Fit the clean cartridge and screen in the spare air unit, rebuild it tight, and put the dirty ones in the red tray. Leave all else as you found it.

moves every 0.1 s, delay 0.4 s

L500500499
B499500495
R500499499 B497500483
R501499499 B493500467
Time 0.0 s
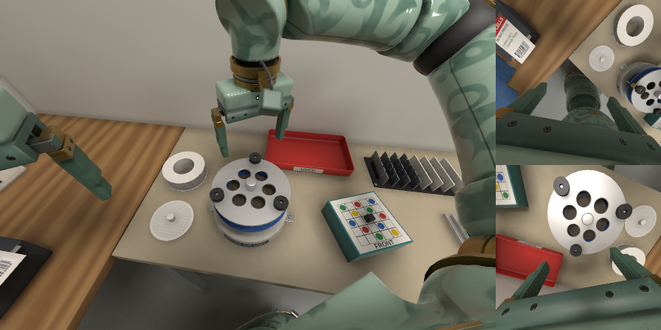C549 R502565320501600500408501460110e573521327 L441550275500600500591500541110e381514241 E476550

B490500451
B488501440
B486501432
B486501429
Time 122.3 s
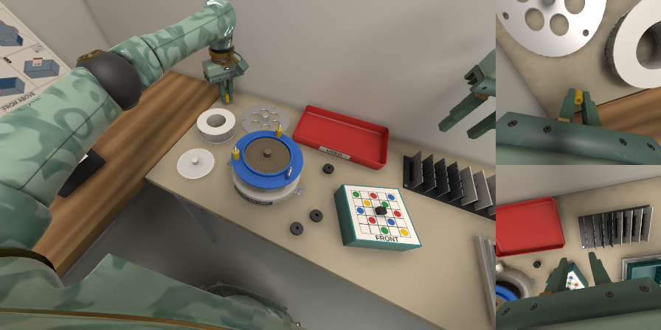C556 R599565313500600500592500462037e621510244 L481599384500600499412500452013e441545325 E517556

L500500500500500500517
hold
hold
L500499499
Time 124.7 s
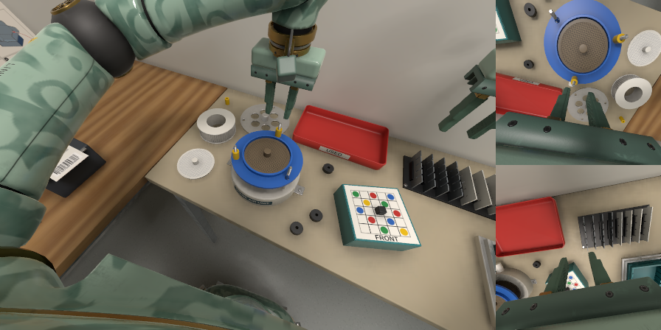C556 R599565313500600500592500462037e621510245 L515568329500600501409500542030e445529325 E517556

hold
L499514499
L499527499
L499528500
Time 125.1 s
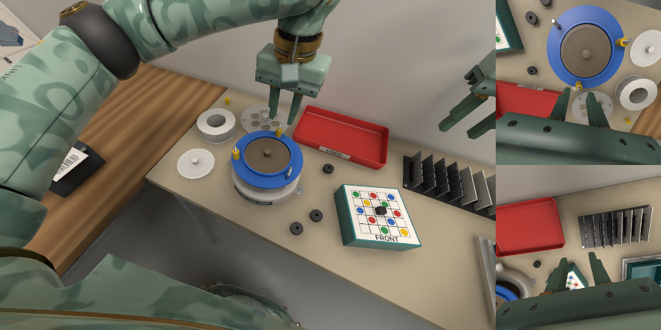C556 R599565313500600500592500462037e621510244 L517569327500600500411500546030e447530325 E517556

L500520500
L500511499
L500504499
hold
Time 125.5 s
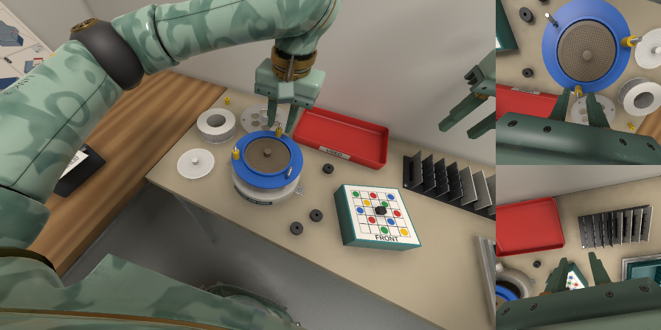C556 R599565313500600500592500462037e621510244 L516575327500600500411500545030e446535325 E517556

hold
L500499499500500500476
hold
hold
hold
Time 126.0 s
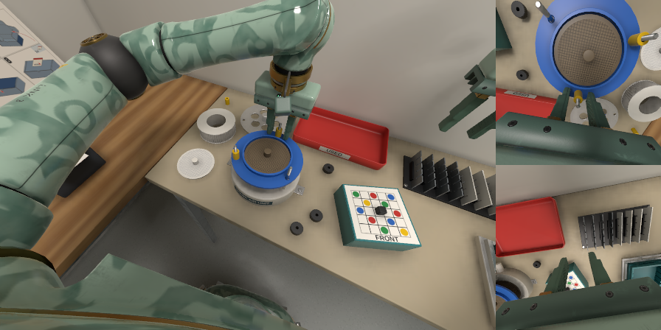C556 R599565313500600500592500462037e621510244 L516580327500600500411500545030e446539325 E517556

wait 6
L499486499
L499473499
L500466499
L499467500500499501500
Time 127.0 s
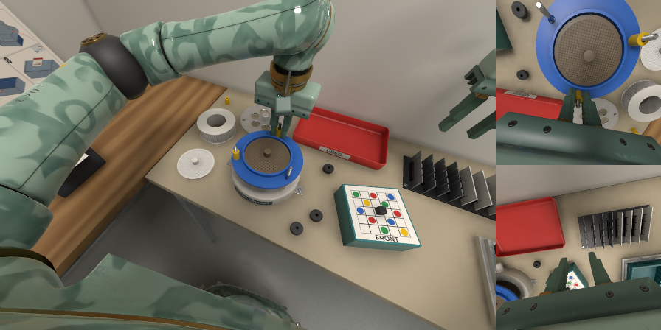C556 R599565313500600500592500462037e621510244 L517580327500600500411500545014e446539325 E517556

L495477506500496501500
L491490514500492500500
L484507525500486499500
L478520534500481500500
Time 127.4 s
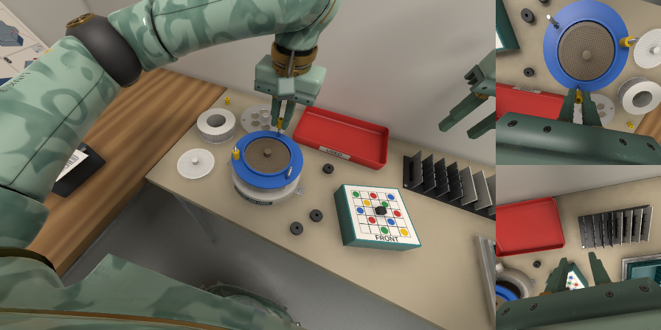C556 R599565313500600500592500462037e621510244 L517571327501600500411500545014e446532325 E517556

L475527539500478500500e481522502
L475528540501477500500e483523501
L474528540501477500500
L474528539501478500500
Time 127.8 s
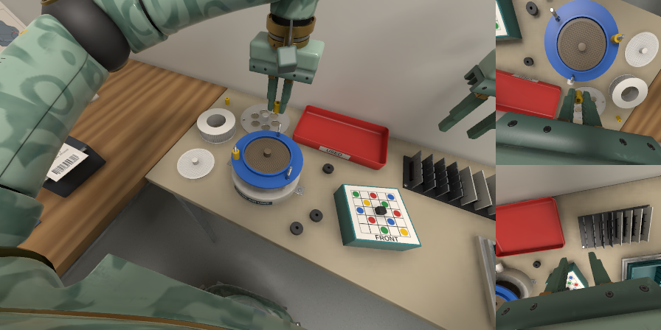C556 R599565313500600500592500462037e621510244 L513567333500600500406500535014e443528325 E517556

L474529540501478500500
L475529540500477500500
L475527540501477500500
L477526537501479500500
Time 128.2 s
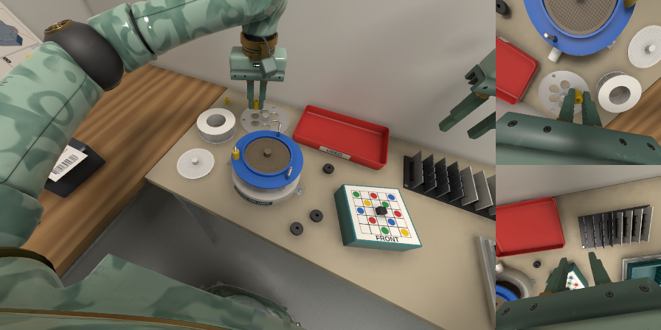C556 R599564313500600500592500462037e621510244 L502578350500600500400500502014e436536325 E517556

L483525527501485500500
L489523517501490500500
L495517508
L499511502
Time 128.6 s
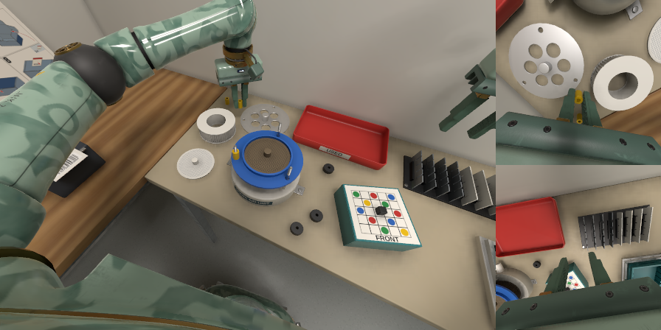C556 R599564313500600500592500462037e621510244 L491591367500600499405500469014e434543325 E517556

L501505499
L501501499
hold
hold
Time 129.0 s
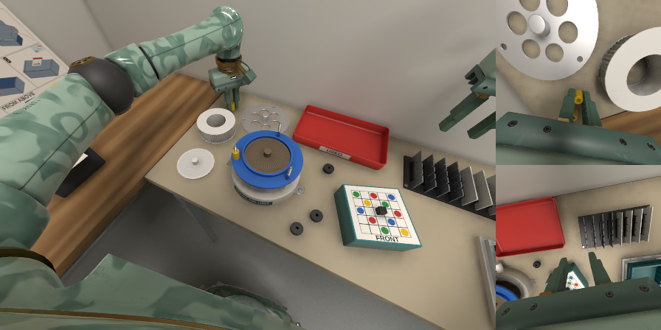C556 R599564313500600500592500462037e621510244 L486601375500600500411500454014e436548324 E517556

L500500500
hold
hold
hold
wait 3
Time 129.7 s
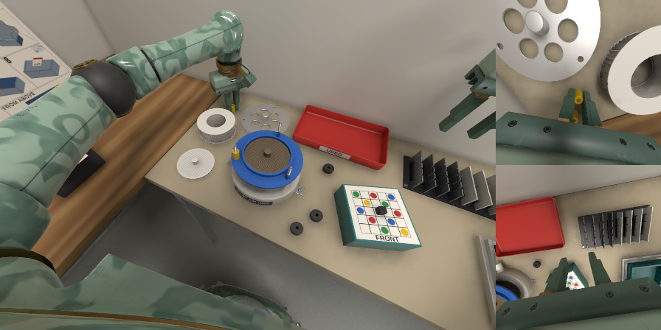C556 R599564313500600500592500462037e621510244 L486602376500600500411500454014e436548324 E517556

hold
L500499500500500500516
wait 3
L500496499
L500482497500499500500
L500467494500497500500
L501456486500493500500
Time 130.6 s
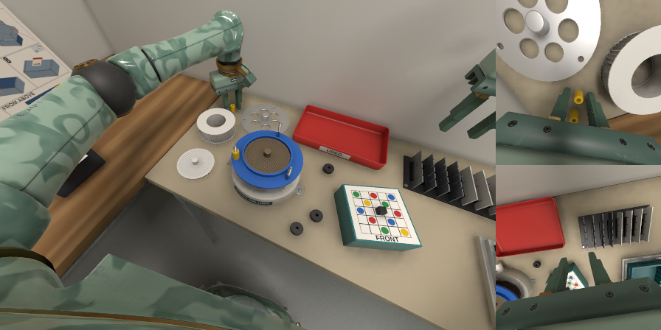C556 R599564313500600500592500462037e621510244 L486602376500600500411500454030e436548324 E517556

L502454476500488500500
L503460465500482500500
L504469455500477499500
L504478448499474500500
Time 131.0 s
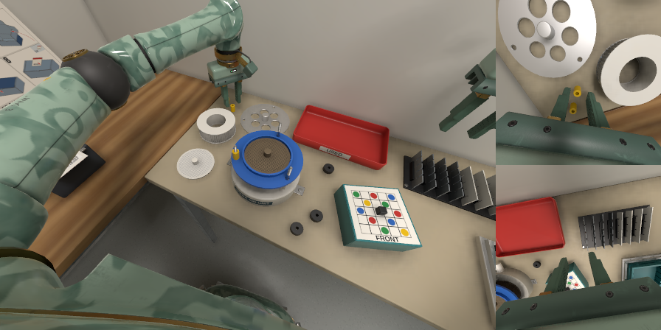C556 R599564313500600500592500462037e621510244 L486592374500600500413500451030e435545325 E517556

L504483445499472500500
L505486444499471500500
L505487444499472500500
L505487444498472500500
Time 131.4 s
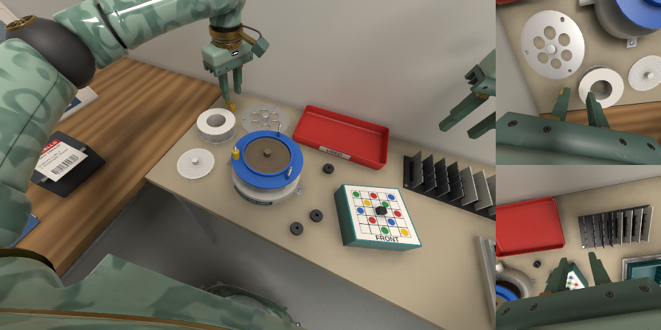C556 R599564313500600500592500462037e621510244 L488577358500600502429501429030e426534324 E517556

L505487444498472499500
L505487446499472499500
L504490451499475500500
L503499466499483500500
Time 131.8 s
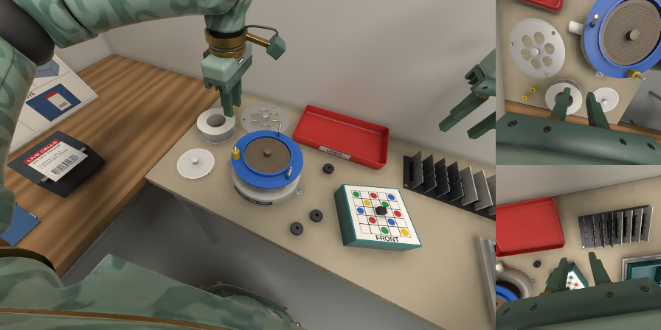C556 R599564313500600500592500462037e621510244 L490571335500600502463501407030e420523322 E517556

L502507479499490500500
L500507491499495500500
L500502497
hold
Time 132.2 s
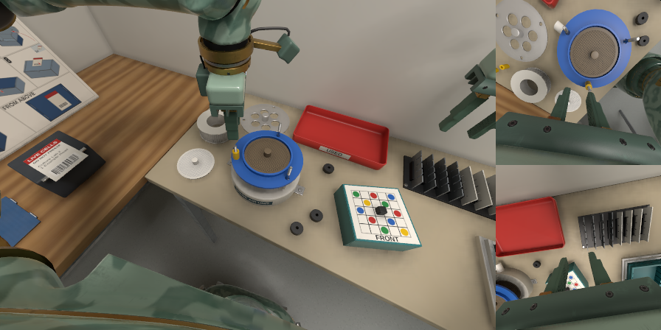C556 R599564313500600500592500462037e621510244 L492567316500600501497501400030e420512319 E517556

hold
L500513499
L501526498
L500528498
L500522499
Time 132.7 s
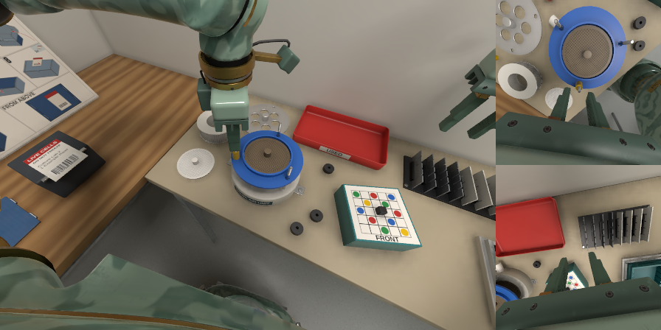C556 R599564313500600500592500462037e621510244 L492569311500600501506501400030e421511319 E517556

L499512500
hold
L500500499
L500499499500500500477
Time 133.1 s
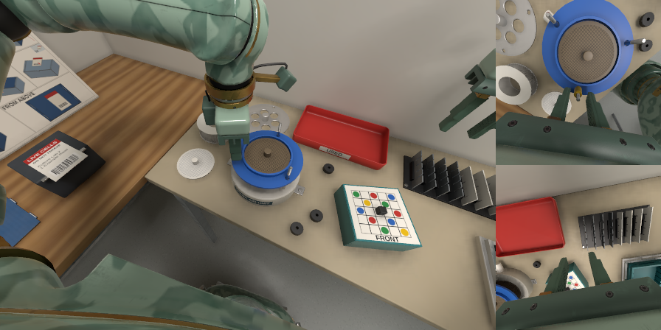C556 R599564313500600500592500462037e621510244 L492577310500600500506500400030e421516320 E517556

hold
hold
hold
hold
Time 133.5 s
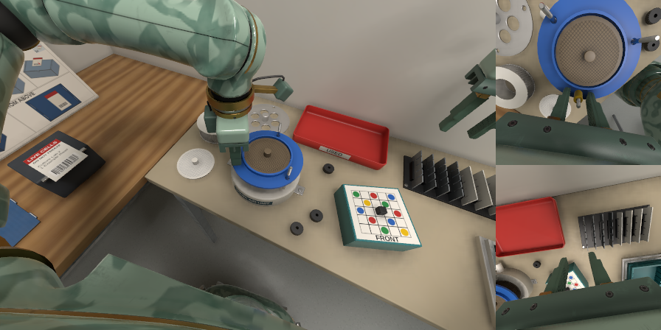C556 R599564313500600500592500462037e621510244 L492580311500600500506500400030e421518321 E517556

hold
L500487499
L500473499
L500465499
L501466498
L507477492499501500500
